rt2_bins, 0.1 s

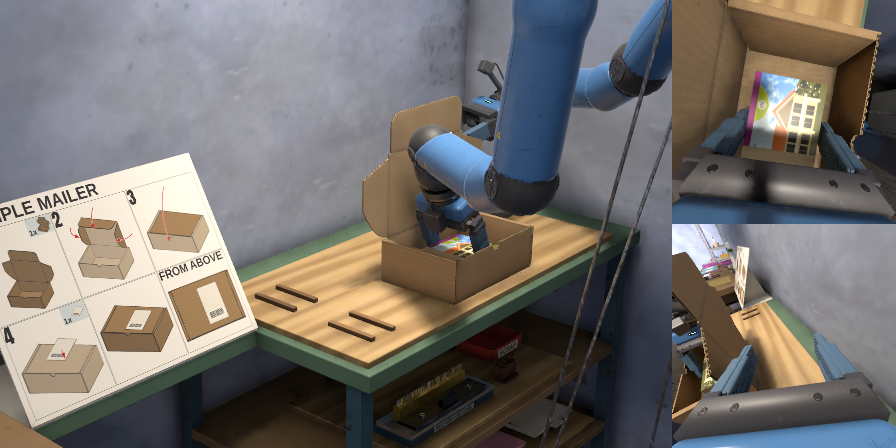R 630 -172 1045, 22 91 -35, 97 -23 -1, 80. L 447 -18 907, 5 -39 -92, -99 -14 0, 94. Base. Camera -796 1324 1606, 72 -61 -34, -65 -76 0

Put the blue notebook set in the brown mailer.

0 128 128 128 128 128 128 38 128 128 128 128 128 128 0 128 128 128
